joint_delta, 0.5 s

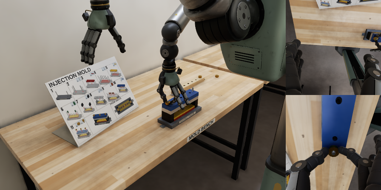R joints 101 -4 -122 102 -56 4 5, 406 55 128, 1 0 -100, -99 -17 -1, 18, tips 0 -18 144, 23 86 141, 0 17 146, -23 86 142. L joints -16 136 23 119 -65 37 -126, 438 350 413, 0 0 -100, 0 -100 0, 126, tips 0 76 145, 23 -74 147, 0 -74 147, -23 -74 147. Torso joints 878. Base. Camera -247 810 655, 66 -60 -45, -69 -73 -4

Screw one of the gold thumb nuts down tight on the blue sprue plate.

R475509529493461487725483t500523489i500491504m500464481r500502497 L500499499499500500498500 B500500500
